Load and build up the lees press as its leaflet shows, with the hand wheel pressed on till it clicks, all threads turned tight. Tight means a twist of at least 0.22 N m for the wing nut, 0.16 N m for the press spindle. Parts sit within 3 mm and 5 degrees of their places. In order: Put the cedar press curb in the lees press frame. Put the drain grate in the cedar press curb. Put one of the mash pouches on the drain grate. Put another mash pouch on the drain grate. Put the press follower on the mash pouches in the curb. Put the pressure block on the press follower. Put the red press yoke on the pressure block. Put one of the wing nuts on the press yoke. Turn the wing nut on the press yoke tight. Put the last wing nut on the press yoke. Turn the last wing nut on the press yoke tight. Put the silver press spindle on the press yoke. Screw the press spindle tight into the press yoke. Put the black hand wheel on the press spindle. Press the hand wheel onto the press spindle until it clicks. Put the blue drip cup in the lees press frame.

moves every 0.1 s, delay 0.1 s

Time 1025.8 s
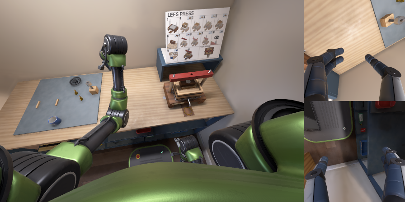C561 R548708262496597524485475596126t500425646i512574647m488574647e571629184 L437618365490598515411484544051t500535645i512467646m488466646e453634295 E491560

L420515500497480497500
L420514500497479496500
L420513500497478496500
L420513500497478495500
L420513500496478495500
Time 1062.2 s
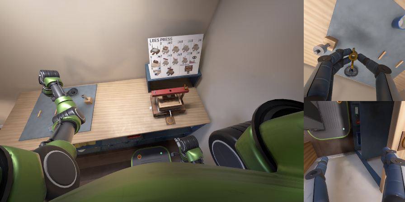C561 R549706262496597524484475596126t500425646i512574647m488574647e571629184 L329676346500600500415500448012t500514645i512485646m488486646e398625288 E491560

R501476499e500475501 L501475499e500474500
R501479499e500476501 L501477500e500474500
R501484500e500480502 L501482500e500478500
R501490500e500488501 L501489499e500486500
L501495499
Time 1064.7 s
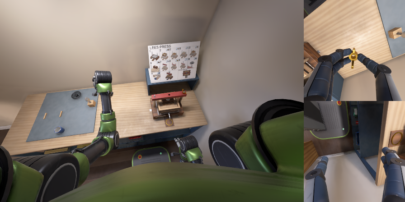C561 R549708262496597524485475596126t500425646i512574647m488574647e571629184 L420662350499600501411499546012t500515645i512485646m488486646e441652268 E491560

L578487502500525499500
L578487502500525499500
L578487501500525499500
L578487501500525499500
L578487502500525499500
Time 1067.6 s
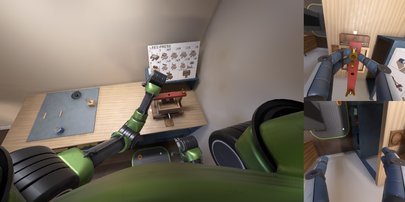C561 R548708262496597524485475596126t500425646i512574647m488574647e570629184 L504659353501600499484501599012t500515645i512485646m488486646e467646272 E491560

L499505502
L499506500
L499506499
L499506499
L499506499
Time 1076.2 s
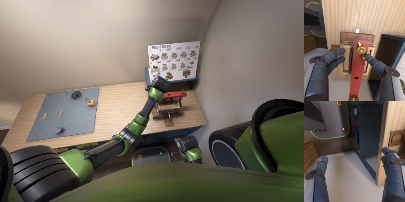C561 R548708262496597524485475596126t500425646i512574647m488574647e570629184 L509666349500600500485500599047t500534646i512470647m488470647e467648268 E491560

L497499476
L489499478t500496499
L481500484t500495499
L476500492t500494499
L475500502
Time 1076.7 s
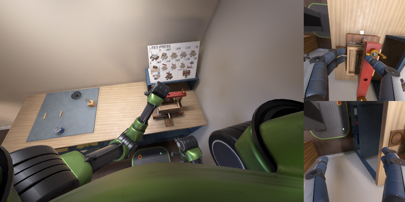C561 R548708262496597524485475596126t500425646i512574647m488574647e570629184 L506666341500600500485500599046t500533646i512470647m488470647e464651262 E491560

L478500511
L485500518t500499500
L493500523t500501500
L503500523t500503501
L512500520t500504501
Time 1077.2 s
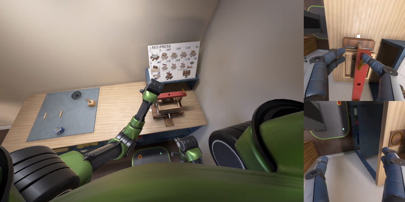C561 R548708262496597524485475596126t500425646i512574647m488574647e570629185 L500666347500600500485500599039t500527645i512470647m488470647e463651264 E491560

L519500511t500505501
L522500502t500505500
L521500494t500504500
L516499490
L510499489
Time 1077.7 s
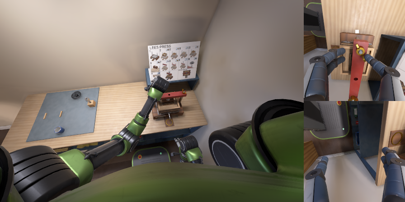C561 R548708262496597524485475596126t500425646i512574647m488574647e570629184 L508666350500600500484500599046t500534646i512470647m488470647e467648268 E491560

L506500489
Lt500497500
hold
Lt500496500
L499499498t500496500
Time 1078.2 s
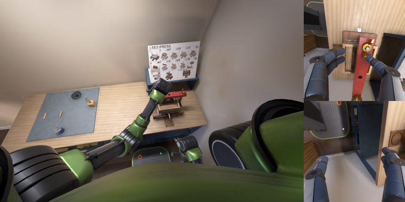C561 R548708262496597524485475596126t500425646i512574647m488574647e570629184 L510666347500600500485500599047t500534646i512470647m488470647e468648267 E491560

Lt500495500
hold
L499499497t500495499
L500499494
L500499493
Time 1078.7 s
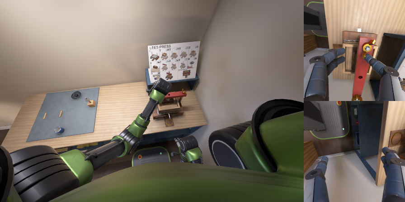C561 R548708262496597524485475596126t500425646i512574647m488574647e570629184 L510666347500600500485500599044t500532646i512470647m488470647e467648266 E491560

L499499492t500496499
L498499492t500495499
L498499492
L498499492
L497499492t500493499
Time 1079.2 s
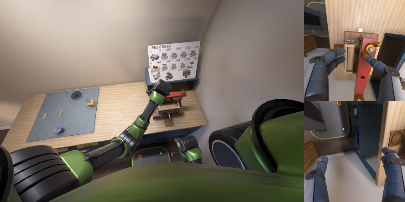C561 R548708262496597524485475596126t500425646i512574647m488574647e570629184 L510666344500600500485500599046t500534646i512470647m488470647e467649265 E491560

L496499492t500492498
L496499492t500490498
L495499492t500489498
L494499491499499500500t500488498
L493500491t500487498
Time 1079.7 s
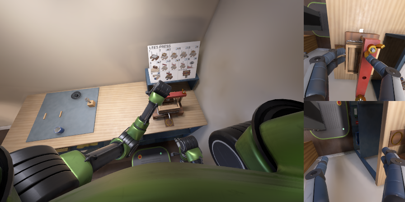C561 R548708261496597524485475596126t500425646i512574647m488574647e570629183 L509666342500600500485500599049t500536646i512470647m488470647e466650263 E491560

L492500491t500485497
L498499497500500500500t500484497
L500499497500499500500t500483497
Lt500482497
Lt500484497
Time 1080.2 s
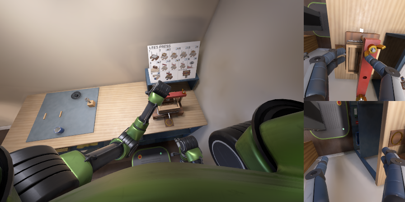C561 R548708261496597524485475596126t500425646i512574647m488574647e570629184 L509666342501600500486500599046t500534646i512470647m488470647e465650263 E491560

Lt500484496
Lt500484496
Lt500484496
L498500497499498501500
L498501503
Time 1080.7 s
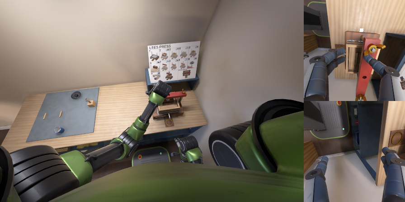C561 R548708261496597524485475596126t500425646i512574647m488574647e570629183 L510666342501600500485500599044t500531645i512470647m488470647e466650263 E491560

L499493504
L499481502500499501500
L498468499500499501500t500491498
L498460499t500496499
L488467499500499494500t500509502
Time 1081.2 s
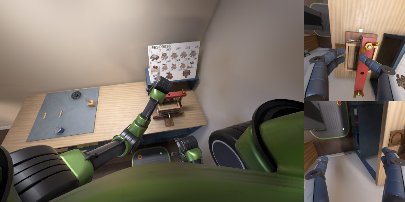C561 R548708262496597524485475596126t500425646i512574647m488574647e570629184 L510659345499600499484500599030t500518642i512470647m488470647e468648267 E491560

L472483497500499487500t500512503
L452503493501496485500t500511503
L436518489502492489500
L428529485503488497500
L425535483503486505500
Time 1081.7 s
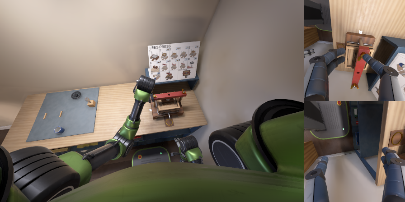C561 R548708262496597524485475596126t500425646i512574647m488574647e570629184 L493657342515599502478502597043t500530646i512470647m488470647e459652263 E491560

L426537480502484510500t500501500
L426537476502484513500
L428535470501485514500
L429534464500486514500
L436535456498487511500
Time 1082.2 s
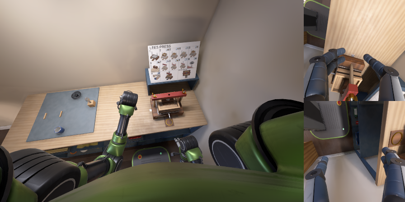C561 R548708262496597524485475596126t500425646i512574647m488574647e570629184 L460673332499600506456494590044t500531646i512470647m488470647e446658242 E491560

L444538447495489507500
L458540439492490501500
L471542432490491496500
L485541427489492491500
L495539424489492487500
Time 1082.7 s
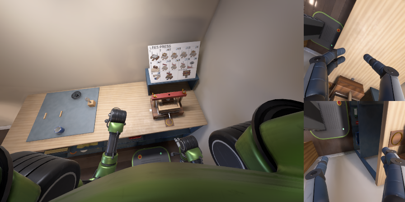C561 R549708262496597524485475596126t500425646i512574647m488574647e570629185 L440691306495600496442501582044t500531646i512470647m488470647e440657215 E491560

L505533422489491484500
L512528421488490482500
L519522420488488481500
L524517420489487480500
L528510424489486481500
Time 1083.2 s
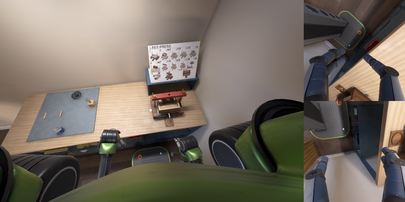C561 R549708262496597524485475596126t500425646i512574647m488574647e570629185 L445704271523595480435530570044t500531646i512470647m488470647e443646186 E491560

L531504430490486481500
L529499444492487484500
L523497459494490487500
L515497477496494492500
L507498490
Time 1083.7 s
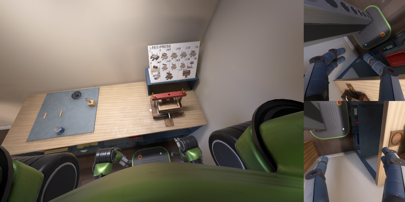C561 R548708262496597525485475596126t500425646i512574647m488574647e570629185 L457705245550584476434554552044t500531646i512470647m488470647e451630167 E491560

hold
hold
hold
L500500501
hold
B500502500
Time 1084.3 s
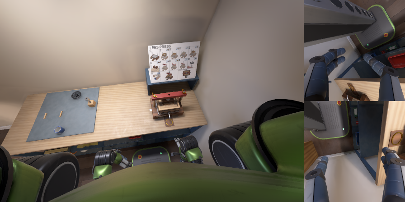C561 R549708262496597525485475596126t500425646i512574647m488574647e570629185 L459705243552582476434556550044t500531646i512470647m488470647e452628165 E491560

B500509500
B500517500
B500525500
B500532500
B500540500
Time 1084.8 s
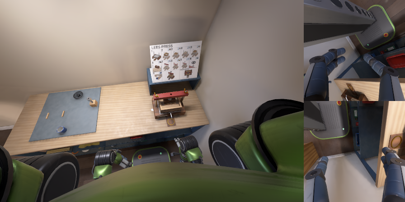C561 R548708262495597524485475596126t500425646i512574647m488574647e569629185 L458704243551582476434556550044t500531646i512470647m488470647e451628164 E491560

B500546500
B500551501
B500555501
B500560500
B500563500
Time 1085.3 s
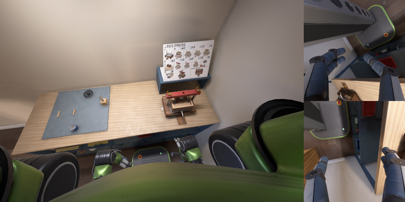C561 R548708262496597525485475596126t500425646i512574647m488574647e570629185 L458705243551582476434556551044t500531646i512470647m488470647e451628165 E491560

B500565500
B500567501
B500567501
B501566500
B501564500
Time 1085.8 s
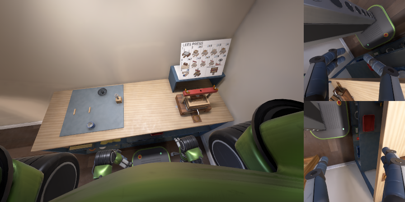C561 R549708262496597525485475596126t500425646i512574647m488574647e571629185 L459705243552582476434556551044t500531646i512470647m488470647e452628165 E491560

B500562501
B500558501
B500554500
B500549500
B500543500
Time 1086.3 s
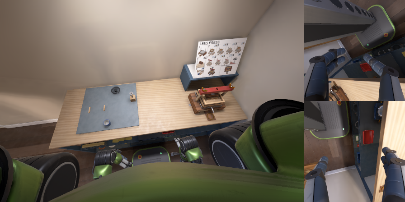C561 R549708262496597525485475596126t500425646i512574647m488574647e571629185 L459705243552582476434556551044t500531646i512470647m488470647e453628165 E492560

B500536500
B500529500
B500521500
B500513500
hold
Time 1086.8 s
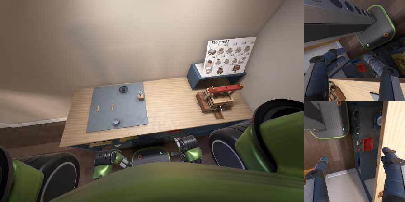C561 R549708262496597525484475596126t500425646i512574647m488574647e571629185 L459705243552582476434556551044t500531646i512470647m488470647e453628165 E492560

hold
hold
hold
hold
hold
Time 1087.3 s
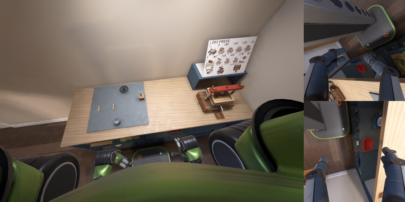C561 R548708262496597524485475596126t500425646i512574647m488574647e570629185 L458705243551582476434556550044t500531646i512470647m488470647e451628165 E491560

R494502516503494501500t500503500i500497500m500497500
R490505534507487502500t500512500i500488500m500488500
R484507557512478503500
R480506573515471503500t500511499i500489499m500489499
R475503583517466501500t500511499i500490499m500490499
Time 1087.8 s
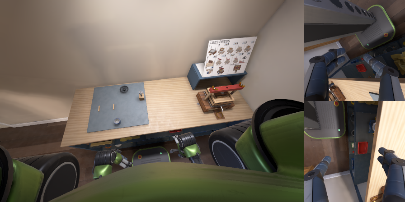C561 R545710272490595531472468591112t500435646i512563647m488563647e570635191 L459705243552582476434556551044t500531646i512470647m488470647e452628165 E491560

R472499587517463499500t500511500i500489500m500489500
R469496587517461498500t500512500i500488500m500488500
R466494586516460497500t500513500i500487500m500487500
R461493583515459496500t500512500i500488500m500488500
R455493581514458495500t500502500i500499500m500499500
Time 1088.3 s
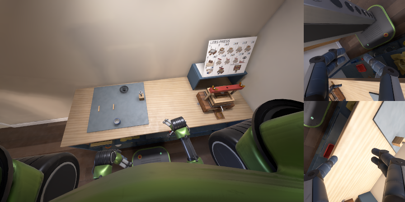C561 R532709310468585541431449551078t500452645i512547646m488547646e564650214 L459705243552582476434556551044t500531646i512470647m488470647e452628165 E491560

R450491578513458494500t500509500i500493500m500493500
R447489576513457493500t500503500i500496500m500496500
R446485573513457491500t500505500i500495500m500495500
R446482569512456489500t500508499i500494500m500494500
R448481562511456486500t500519496i500486498m500486498
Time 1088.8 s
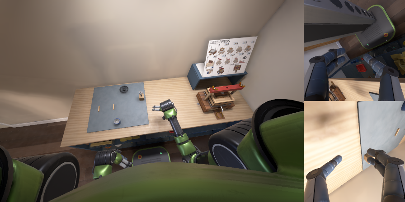C561 R509705344451582531413453487060t500461646i512538647m488538647e554658246 L459705243551582476434556550044t500531646i512470647m488470647e452628164 E491560

R450482554509455483500t500504500i500496500m500496500
R455483546506456481500t500494501i500503500m500503500
R459483539504456479500
R463480535503457478500
R465477533504458477500
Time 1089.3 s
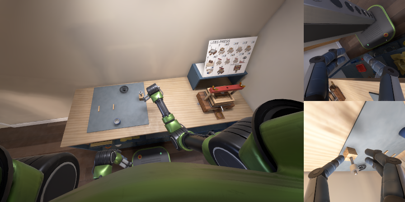C561 R488698368460591509435478427052t500465645i512534646m488534646e539654275 L459705243552582476434556550044t500531646i512470647m488470647e452628164 E491560

R468472533504459476500t500499500
R471470531504462477500
R477472526504469481500
R483477518503477486500
R492486510502487492500
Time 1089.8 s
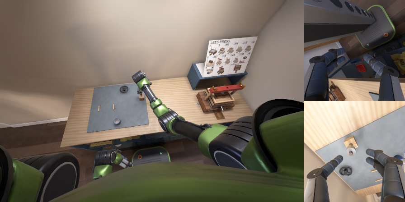C561 R475687382493600499485497401055t500463645i512536646m488536646e523642294 L459705243552582476434556550044t500531646i512470647m488470647e452628164 E491560

hold
R501498500
hold
hold
hold
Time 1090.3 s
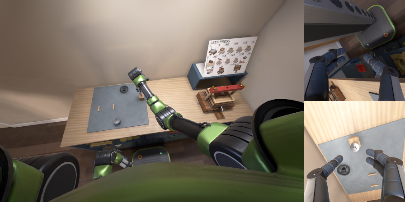C561 R472683385500600500496500400055t500463645i512536646m488536646e520639297 L459705243552582476434556550044t500531646i512470647m488470647e452628164 E491560

hold
hold
R502499499
hold
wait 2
R502507499
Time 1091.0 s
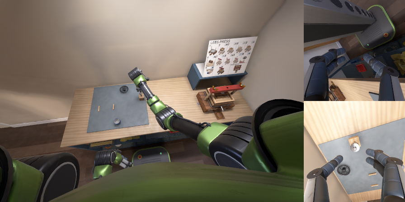C561 R473683385500600500496500400055t500463645i512536646m488536646e520639297 L459705243552582476434556550044t500531646i512470647m488470647e452628164 E491560

R502515498
R502519497500499500500
R502517498
R501511498
hold
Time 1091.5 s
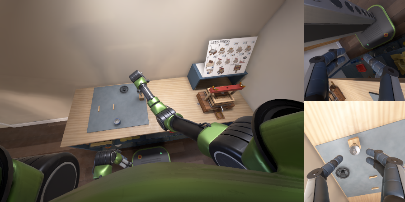C561 R473690384500600500497500400055t500463645i512536646m488536646e521640296 L459705243552582476434556550044t500531646i512470647m488470647e452628164 E491560

hold
hold
R500513499
R499525498501501500500
R500533498
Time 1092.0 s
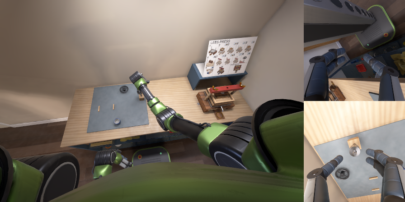C561 R473693384500600500497500400056t500463645i512536646m488536646e521640296 L459705243552582476434556550044t500531646i512470647m488470647e452628164 E491560

R500530498
R501520499500500500500
R501509499
R501502499
hold
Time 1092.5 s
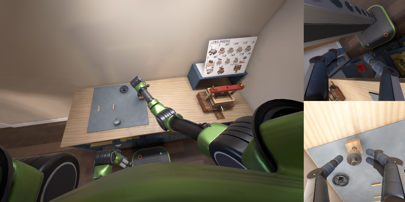C561 R473703384500600500496500400056t500463645i512536646m488536646e521640296 L459705243552582476434556550044t500531646i512470647m488470647e452628164 E491560

hold
Rt500504500i500496500m500496500
Rt500505500i500495500m500495500
Rt500505500
Rt500505500i500496500m500496500
Rt500505500i500496500m500496500
